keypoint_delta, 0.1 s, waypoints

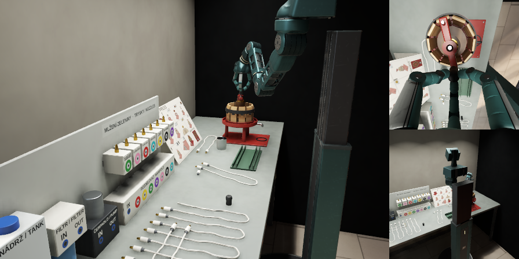R 269 312 1857, -1 100 1, 68 2 -73, 17, tips 0 -18 150, 15 8 149, -13 8 149. Base. Camera 637, 0 29 96, 100 1 0

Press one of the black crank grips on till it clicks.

R498509501514500488495499508t500523485i471483478m527484480 B500500499
